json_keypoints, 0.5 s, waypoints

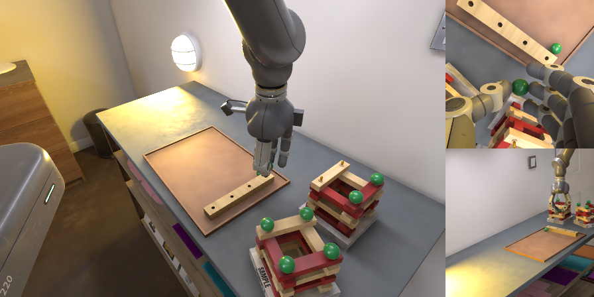R 539 240 138, 3 5 -100, 56 83 6, 21, tips 0 -22 175, 30 17 177, 0 22 178, -30 17 177. Base. Camera 366 -195 531, 12 79 -60, 98 -20 -6
{"arm": {"points": [534.9, 234.1, 257.9, 527.4, 223.2, 136.9, 550.4, 257.1, 139.4], "thumb": [0.0, -22.3, 174.7], "index": [30.3, 17.0, 176.8], "middle": [0.0, 22.1, 178.4], "ring": [-30.3, 16.8, 176.6]}, "base": [0.0, 0.0, 0.000]}

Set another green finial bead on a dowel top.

{"arm": {"points": [649.4, 205.5, 290.9, 647.3, 202.5, 170.3, 662.1, 224.3, 172.4], "thumb": [0.0, -17.7, 172.8], "index": [30.3, 16.9, 176.8], "middle": [0.0, 15.6, 176.3], "ring": [-30.3, 16.4, 176.5]}}
